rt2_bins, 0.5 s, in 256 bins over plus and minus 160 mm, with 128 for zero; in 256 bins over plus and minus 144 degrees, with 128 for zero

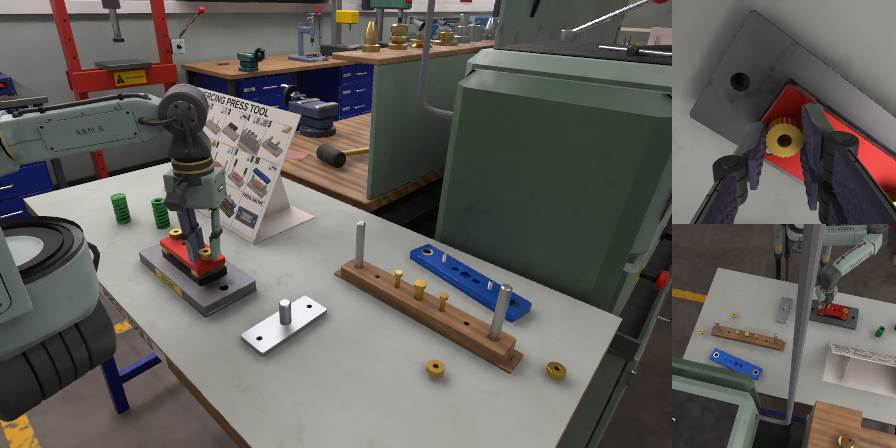R 512 177 88, 0 0 -100, -57 82 0, 23. Base. Camera 198 -429 485, 65 60 -47, 68 -73 2

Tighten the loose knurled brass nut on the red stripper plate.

0 128 128 128 128 128 75 255 128 128 128
